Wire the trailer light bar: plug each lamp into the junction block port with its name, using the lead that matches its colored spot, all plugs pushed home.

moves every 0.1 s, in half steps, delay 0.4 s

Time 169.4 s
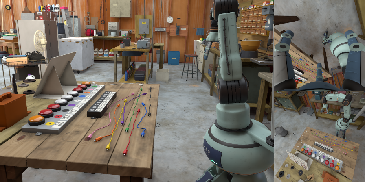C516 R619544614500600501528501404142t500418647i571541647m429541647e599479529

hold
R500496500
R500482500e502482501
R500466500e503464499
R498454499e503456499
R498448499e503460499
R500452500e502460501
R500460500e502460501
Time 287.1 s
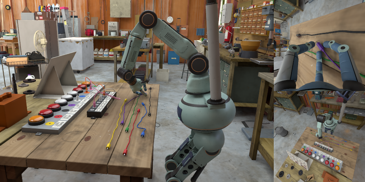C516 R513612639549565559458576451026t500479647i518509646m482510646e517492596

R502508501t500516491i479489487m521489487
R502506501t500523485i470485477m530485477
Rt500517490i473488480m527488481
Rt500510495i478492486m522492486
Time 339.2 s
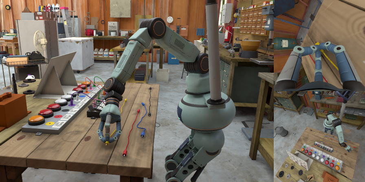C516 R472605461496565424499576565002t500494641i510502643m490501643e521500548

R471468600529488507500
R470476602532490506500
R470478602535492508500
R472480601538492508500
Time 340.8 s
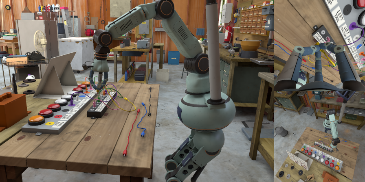C516 R450576542484598514474482595002t500494641i510502643m490501643e532480567

R493582522541490503500
R498572511532490502500
R500556504521492501500m534491472
R501532503509496501500
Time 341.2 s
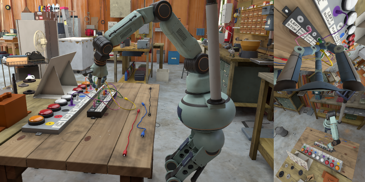C516 R446583557478586546475450583002t500494641i510502643m490501643e526487562

R501518503t500518488i469486475m531487475
R502508501
R500504500
Ri469486474m532486474
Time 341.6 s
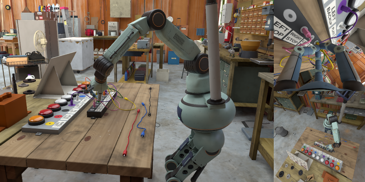C516 R446596560474575561470434569002t500494641i510502643m490502643e520495556

R500502500
hold
hold
R502504494502500497500
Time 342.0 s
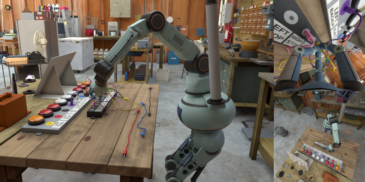C516 R445598560474575561470434569001t500495642i510502644m490501644e520496556

R501508491503500492500
R500510493
R499510497501500498500
R500510500
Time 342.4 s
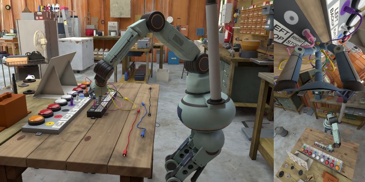C516 R446598560474575561470434569001t500495642i510502644m490501644e519496556

R500510500
R500512500
R500514500
R500516500
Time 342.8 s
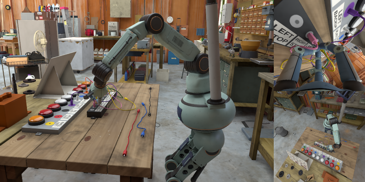C516 R446600559476575562468434568001t500495642i510502644m490501644e518499555

R500518500t500517488i468485473m533486473
R498520499
R497520501
Ri468482472m534485471
